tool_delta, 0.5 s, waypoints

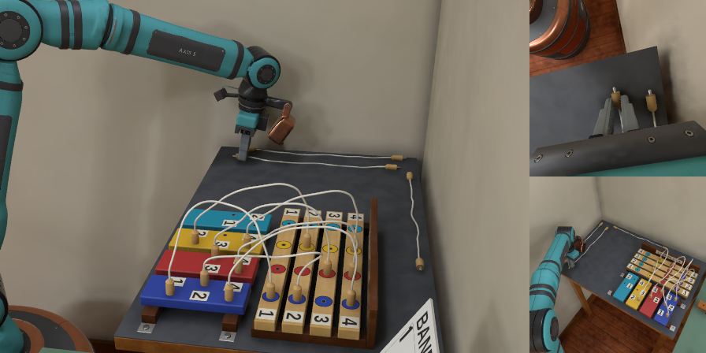R -54 626 1436, -17 98 3, 16 0 99, 13. Base. Camera 642, 0 43 90, 100 0 0

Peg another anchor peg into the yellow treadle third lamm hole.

R511492437500495503488 B500500500
